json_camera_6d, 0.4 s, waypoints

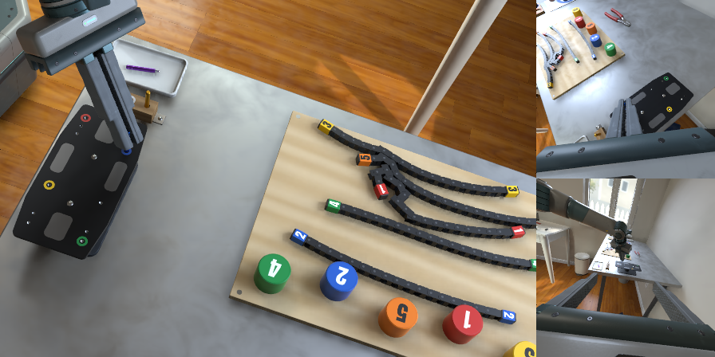R -569 -329 796, 79 58 18, -35 68 -65, 128. L -169 -52 906, 25 81 53, -69 53 -49, 4. Camera 839, 19 -52 -83
{"right": {"position": [-0.569, -0.329, 0.796], "rotation": [0.497, -0.453, -0.740, -0.349, 0.677, -0.648], "gripper": 0.128}, "left": {"position": [-0.169, -0.052, 0.906], "rotation": [0.677, 0.249, -0.693, -0.693, 0.532, -0.486], "gripper": 0.004}}

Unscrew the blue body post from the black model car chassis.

{"right": {"position": [-0.569, -0.330, 0.796], "rotation": [0.496, -0.454, -0.740, -0.349, 0.676, -0.649], "gripper": 0.128}, "left": {"position": [-0.169, -0.051, 0.903], "rotation": [0.844, 0.059, -0.534, -0.400, 0.733, -0.551], "gripper": 0.000}}
